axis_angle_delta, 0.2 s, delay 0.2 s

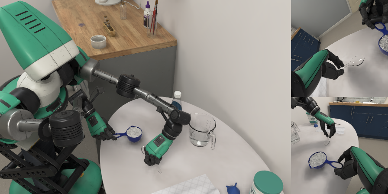R 393 51 803, 44 36 -82, 63 -78 -1, 12, tips 15 28 124, 15 65 125, 7 44 67, -10 41 60, -21 40 54. L 601 -8 797, -2 2 -100, 56 83 0, 4, tips 15 -35 125, 24 -53 126, 7 -56 126, -10 -41 59, -22 -40 54. Camera 848 -708 1687, -30 74 -61, 92 38 1

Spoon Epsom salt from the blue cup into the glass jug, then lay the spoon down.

right position: 0.0 0.0 0.0; gripper: 0.0; thumb: 0.0 0.4 -0.1; index: 0.0 -0.4 -0.1; middle: 0.0 0.0 0.0; ring: 0.0 0.0 0.1; little: 0.0 0.0 0.0
left position: -1.9 1.9 4.1; rotation: -0.56 -0.83 0.08 13.4; gripper: 0.0; thumb: 0.1 -0.9 -0.3; index: -0.1 0.4 -0.1; middle: -0.1 0.3 -0.1; ring: 0.0 0.0 0.0; little: 0.1 0.0 0.1
